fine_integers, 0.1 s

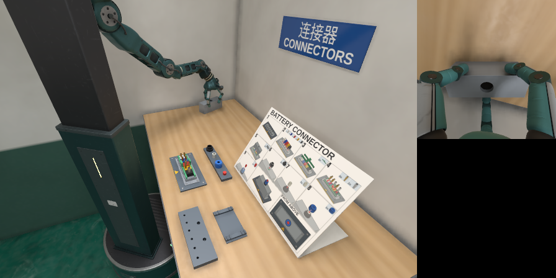R 571 -272 857, 0 0 -100, -42 91 0, 74, tips 0 -47 152, 41 24 152, -37 21 153. Base. Camera -657 -590 1432, 79 22 -56, 26 -97 -2
57054,-27237,85721,-6736,30663,-67,7394,0,-4657,15204,4073,2351,15204,-3656,2111,15313,0,0,0

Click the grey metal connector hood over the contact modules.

56967,-27168,86866,-6670,30681,-67,5901,0,-4116,15122,3612,2074,15129,-2409,1441,15025,-9,0,3
